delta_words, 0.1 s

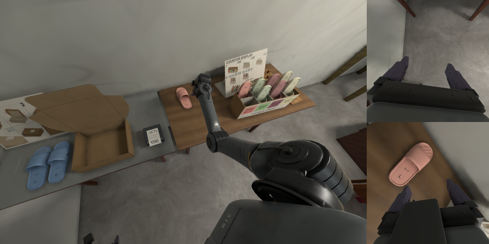R 83 668 675, -17 83 54, 24 -49 84, 94. L -341 718 -202, -35 93 13, 91 30 29, 94. Base. Head -49 60. Camera 1585, 0 87 50, 100 0 0

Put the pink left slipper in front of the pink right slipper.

R left 14 down 14 near 2 tipnear 6 cw 12 tipleft 6 L right 0 B500500500
